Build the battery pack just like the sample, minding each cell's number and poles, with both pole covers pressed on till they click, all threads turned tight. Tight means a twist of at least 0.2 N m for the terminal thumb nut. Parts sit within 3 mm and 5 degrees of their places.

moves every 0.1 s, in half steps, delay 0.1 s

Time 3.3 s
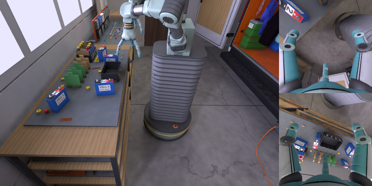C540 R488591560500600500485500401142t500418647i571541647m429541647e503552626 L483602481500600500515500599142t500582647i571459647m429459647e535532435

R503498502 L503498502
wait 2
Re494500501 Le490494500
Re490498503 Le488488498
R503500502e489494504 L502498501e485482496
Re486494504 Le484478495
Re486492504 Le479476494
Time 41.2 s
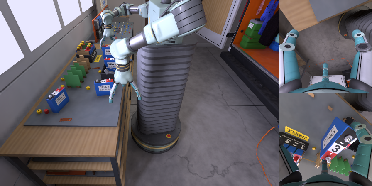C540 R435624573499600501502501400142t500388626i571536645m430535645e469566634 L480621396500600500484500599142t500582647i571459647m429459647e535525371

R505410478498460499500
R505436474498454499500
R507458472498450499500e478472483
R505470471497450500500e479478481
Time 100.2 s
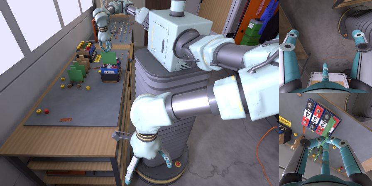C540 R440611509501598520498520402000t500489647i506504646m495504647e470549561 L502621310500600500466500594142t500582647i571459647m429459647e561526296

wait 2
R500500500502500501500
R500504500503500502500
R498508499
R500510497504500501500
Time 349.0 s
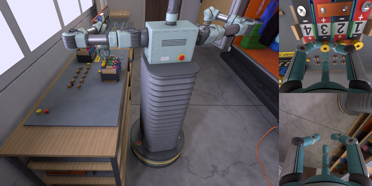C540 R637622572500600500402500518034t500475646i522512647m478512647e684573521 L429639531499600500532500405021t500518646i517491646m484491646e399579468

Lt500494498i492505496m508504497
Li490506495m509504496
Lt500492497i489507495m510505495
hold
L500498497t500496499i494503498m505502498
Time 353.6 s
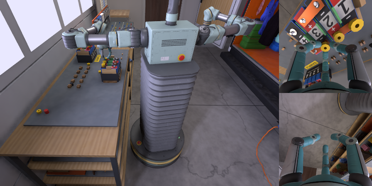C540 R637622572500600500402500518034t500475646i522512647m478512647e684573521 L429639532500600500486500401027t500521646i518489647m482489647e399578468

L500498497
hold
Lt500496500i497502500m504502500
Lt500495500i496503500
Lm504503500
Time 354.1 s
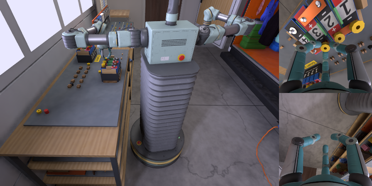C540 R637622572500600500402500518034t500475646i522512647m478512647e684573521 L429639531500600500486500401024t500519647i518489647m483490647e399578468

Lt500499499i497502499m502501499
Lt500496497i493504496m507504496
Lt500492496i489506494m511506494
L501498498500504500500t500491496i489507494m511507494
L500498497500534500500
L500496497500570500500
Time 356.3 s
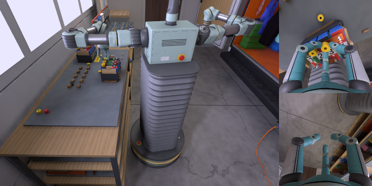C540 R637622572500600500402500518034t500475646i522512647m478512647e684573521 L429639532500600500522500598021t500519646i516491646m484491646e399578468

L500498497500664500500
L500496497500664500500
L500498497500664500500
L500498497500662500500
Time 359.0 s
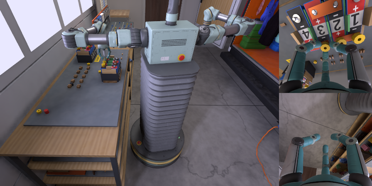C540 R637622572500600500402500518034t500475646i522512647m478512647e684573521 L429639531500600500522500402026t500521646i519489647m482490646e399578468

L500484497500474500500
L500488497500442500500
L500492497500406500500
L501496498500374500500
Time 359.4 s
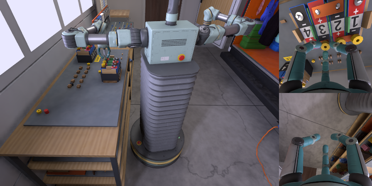C540 R637622572500600500402500518034t500475646i522512647m478512647e684573521 L429637531500600500539500408026t500521646i518489647m482490646e399578468

L501498498500354500500
L501498498500344500500
L500498497502340501500
L500498497502338501500
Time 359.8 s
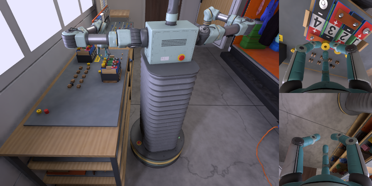C540 R637622572500600500402500518034t500475646i522512647m478512647e684573521 L429637532500600500592500461026t500521646i518489647m482490646e399578468

L500498497502338501500
L500498497500338500500
L501498498500338500500
L501498498500338500500
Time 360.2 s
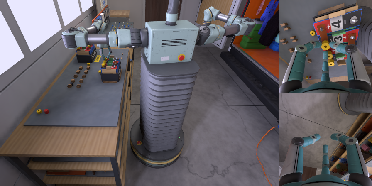C540 R637622572500600500402500518034t500475646i522512647m478512647e684573521 L429637531500600500589500546026t500521646i518489647m482490646e399577468

L501498498500338500500
L500498497502338501500
L500498497502338501500
L500498497502338501500
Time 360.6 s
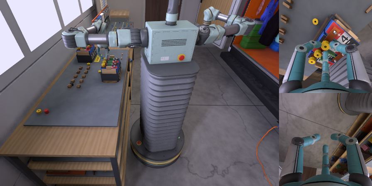C540 R637622572500600500402500518034t500475646i522512647m478512647e684573521 L429637532500600500511500599026t500521646i518489647m482490646e399577468

L501498498500338500500
L501498498500338500500
L501498498500338500500
L500498497500338500500
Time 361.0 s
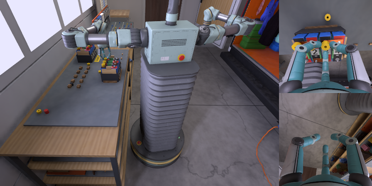C540 R637622572500600500402500518034t500475646i522512647m478512647e684573521 L429637532500600500439500579026t500521646i518489647m482490646e399578468

L500498497502338501500
L500498497502338501500
L501498498502338501500
L501498498501338498500
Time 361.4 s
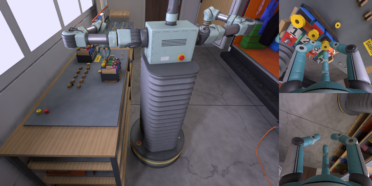C540 R637622572500600500402500518034t500475646i522512647m478512647e684573521 L429637531499600500400499503026t500521646i518489647m482490646e399577468

L501498498501338498500
L500498497500338500500
L500502497500346500500
L500510497500360500500
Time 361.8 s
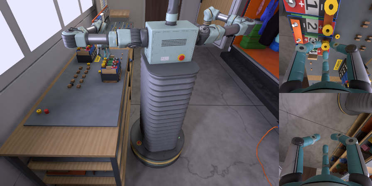C540 R637622572500600500402500518034t500475646i522512647m478512647e684573521 L429637531500600500434500425026t500521646i518489647m482490646e399577468

L500512497500392500500
L500510497500432500500
hold
L501500498
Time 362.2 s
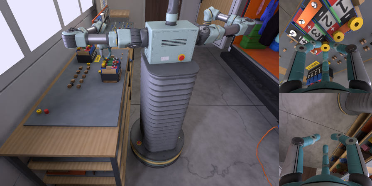C540 R637622572500600500402500518034t500475646i522512647m478512647e684573521 L429639531500600499484499401026t500521646i518489647m482490646e399578468

hold
hold
Lt500496500i496502500m503502500
Lt500495500i496503500m504502500
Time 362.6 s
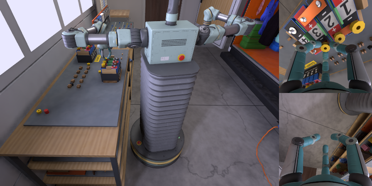C540 R637622572500600500402500518034t500475646i522512647m478512647e684573521 L429639531500600500487499401025t500521646i518490647m482490646e399578468

Li496503500
Lt500499499i497502498m503501498
Lt500495497i493504496m507504496
Lt500492496i489506494m511506494
L500498497500506500500
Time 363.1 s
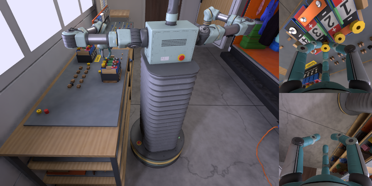C540 R637622572500600500402500518034t500475646i522512647m478512647e684573521 L429639532500600499487499401021t500518646i516491646m483491646e399578468

L500498497500534500500
L500496497500570500500
L500496497500610500500i490507495
L500498497500638500500m511505495
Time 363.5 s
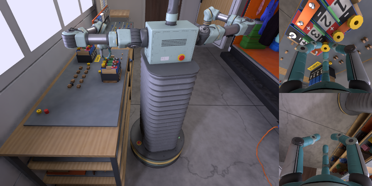C540 R637622572500600500402500518034t500475646i522512647m478512647e684573521 L429639531500600499459499409021t500518646i516490646m483491646e399578468

L501498498500654500500
L501498498500660500500
L501496498500662500500
L500498497500664500500
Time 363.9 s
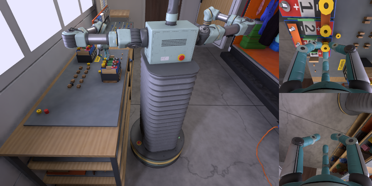C540 R637622572500600500402500518034t500475646i522512647m478512647e684573521 L429639532500600500405500470021t500518646i516490646m483491646e399578468

L500498497500664500500
L500498497500664500500
L500496497500664500500
L500498497500664500500
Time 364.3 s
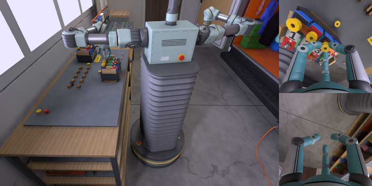C540 R637622572500600500402500518034t500475646i522512647m478512647e684573521 L429639532500600500416500555021t500518646i516490646m483491646e399577468

L500498497500664500500
L500498497500664500500
L500498497500664500500
L500498497500664500500
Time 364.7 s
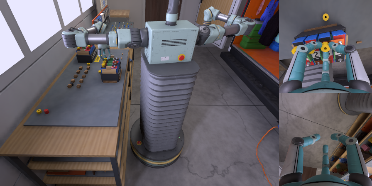C540 R637622572500600500402500518034t500475646i522512647m478512647e684573521 L429639532500600500490500600021t500518646i516490646m483491646e399577468

L500498497500664500500
L500498497500664500500
L500498497500664500500
L500498497500664500500
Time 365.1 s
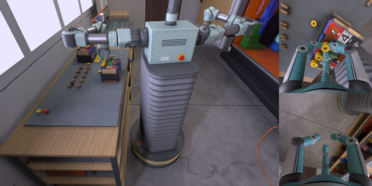C540 R637622572500600500402500518034t500475646i522512647m478512647e684573521 L429639531500600500578500562021t500518646i516491646m483491646e399577468

L500498497500664500500
L500496497500662500500
L498496499500662500500
L500498497500664500500m511504495
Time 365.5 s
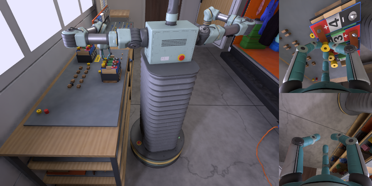C540 R637622572500600500402500518034t500475646i522512647m478512647e684573521 L429639531500600500600500490021t500518646i516491646m483491646e399577468

L500498497500664500500
L500498497500662500500
L500498497500648500500
L500498497500628500500
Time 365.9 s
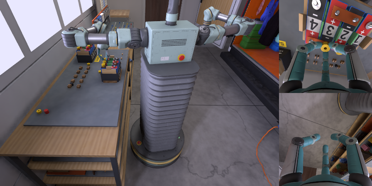C540 R637622572500600500402500518034t500475646i522512647m478512647e684573521 L429639531500600500557500417021t500518646i516491646m484491646e399576468

L501496498500588500500
L501496498500550500500
hold
hold
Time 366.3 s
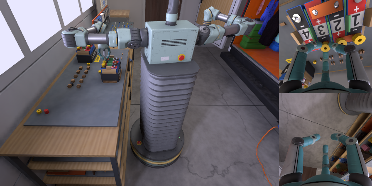C540 R637622572500600500402500518034t500475646i522512647m478512647e684573521 L429639532500600500521500402021t500518646i516491646m484491646e399577468

hold
hold
Lt500496499i495504498m506502498
Lt500499500i499500500m501500500
Lt500502500i501499500m499499500
Li501499500m499499500
L500498497
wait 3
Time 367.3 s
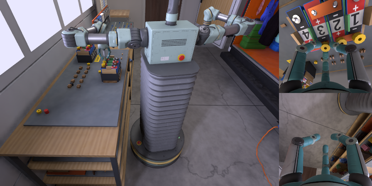C540 R637622572500600500402500518034t500475646i522512647m478512647e684573521 L429639532500600500521500402025t500520646i518489647m482490647e399577468

L500494497500498500500
L500486497500494500500
L501484498500474500500
L501486498500442500500
L501492498500406500500
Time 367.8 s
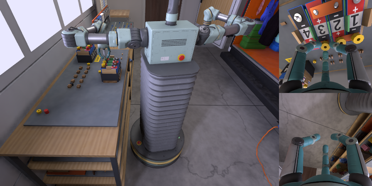C540 R637622572500600500402500518034t500475646i522512647m478512647e684573521 L429637531500600500532500405025t500520646i518489647m482490647e399576468

L500496497502374501500i501500500
L500498497502354501500t500501500
L500498497500344500500
L500498497500340500500
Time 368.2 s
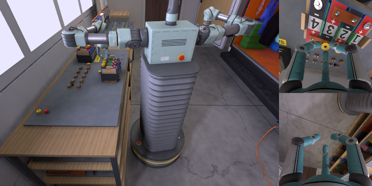C540 R637622572500600500402500518034t500475646i522512647m478512647e684573521 L429637531500600500587500450026t500521646i518489647m482490647e399576468

L500498497500338500500
L501498498500338500500
L501498498500338500500
L501498498500338500500
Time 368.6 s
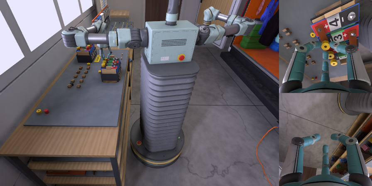C540 R637622572500600500402500518034t500475646i522512647m478512647e684573521 L429637532500600500594500534026t500521646i518489647m482490647e399577468

L500498497500338500500
L500498497502338501500
L500498497502338501500
L500498497502338501500
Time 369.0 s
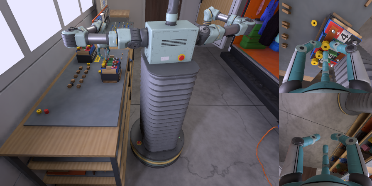C540 R637622572500600500402500518034t500475646i522512647m478512647e684573521 L429637532500600500533500594026t500521646i518489647m482490647e399576468

L500498497500338500500
L500498497500338500500
L501498498500338500500
L501498498500338500500
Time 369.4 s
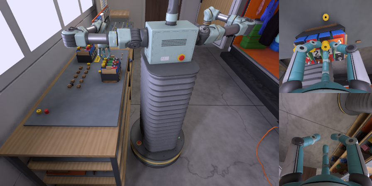C540 R637622572500600500402500518034t500475646i522512647m478512647e684573521 L429637532500600500449500586026t500521646i518489647m482490647e399576468

L501498498500338500500
L500498497500338500500
L500498497500338500500
L500498497500340500500
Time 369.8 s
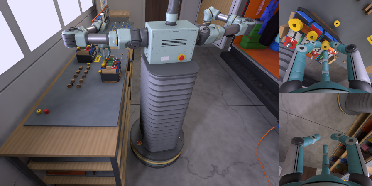C540 R637622572500600500402500518034t500475646i522512647m478512647e684573521 L429637532500600500401500516026t500521646i518489647m482490647e399577468

L500498497500338500500
L500498497500338500500
L500498497502338501500
L501502498502346501500
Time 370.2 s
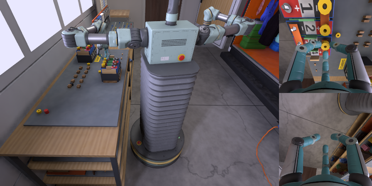C540 R637622572500600500402500518034t500475646i522512647m478512647e684573521 L429637532500600500432500426026t500521646i518489647m482490647e399577468

L501510498500360500500
L501512498500392500500
L500510497500434500500
hold
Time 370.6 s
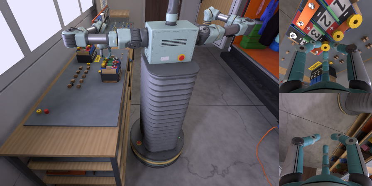C540 R637622572500600500402500518034t500475646i522512647m478512647e684573521 L429639532500600499480499402027t500521646i518489647m482490647e399577468

hold
hold
hold
Lt500496500i495503499m504502500
Lt500495500
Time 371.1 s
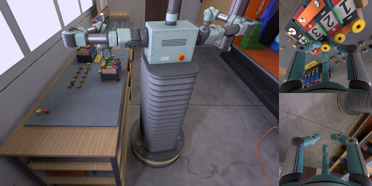C540 R637622572500600500402500518034t500475646i522512647m478512647e684573521 L429639532500600500484500401026t500521646i518489647m482490647e399577468

Li499500500m504502500
Lt500499499i497502499m502501499
Lt500496498i493504497m506504497
Lt500494497i490506495m508505495
L501498498500504500500
L500498497500534500500
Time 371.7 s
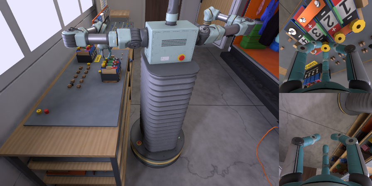C540 R637622572500600500402500518034t500475646i522512647m478512647e684573521 L429639532500600500484500401022t500519647i517491647m484491646e399577468

L500498497500570500500m507504497
L500498497500610500500i492505496
L500498497500636500500m508503497
L500498497500652500500
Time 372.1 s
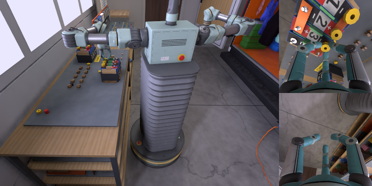C540 R637622572500600500402500518034t500475646i522512647m478512647e684573521 L429639532500600500441499420022t500519646i517490647m484491646e399577468

L500498497500660500500
L500498497500662500500t500493497i491506496m509504496
L500498497500664500500i490507495m511505495
L500498497500664500500t500492496i489508494m512506494
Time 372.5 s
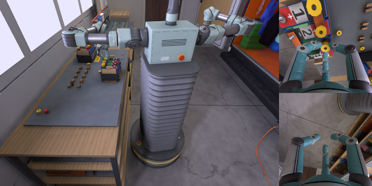C540 R637622572500600500402500518034t500475646i522512647m478512647e684573521 L429639532500600500400500493021t500519646i516490647m484491646e399577468

L500498497500664500500
L500498497500662500500
L500496497500662500500t500492497
L500496497500662500500
